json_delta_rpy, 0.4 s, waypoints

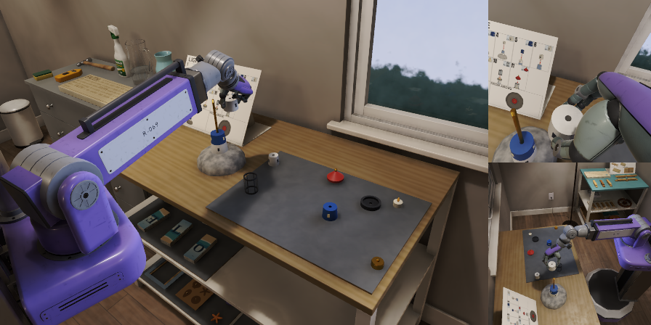R 616 274 1066, -6 46 -89, 99 13 0, 40, tips 15 18 122, 24 72 123, 6 74 123, -8 29 65, -16 31 56. Camera 23 -703 1565, 45 71 -54, 81 -58 -9

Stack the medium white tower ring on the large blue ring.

{"arm": {"position": {"x": -11.5, "y": 39.1, "z": 24.5}, "rotation": {"roll": 0.4, "pitch": 0.1, "yaw": 0.2}, "grip": 0.27, "thumb": {"thumb_x": 1.4, "thumb_y": 13.5, "thumb_z": -2.8}, "index": {"index_x": -0.8, "index_y": -6.3, "index_z": -0.8}, "middle": {"middle_x": -0.1, "middle_y": -8.5, "middle_z": -2.1}, "ring": {"ring_x": -0.2, "ring_y": 0.1, "ring_z": -1.6}, "little": {"little_x": 0.0, "little_y": 0.3, "little_z": 1.4}}}
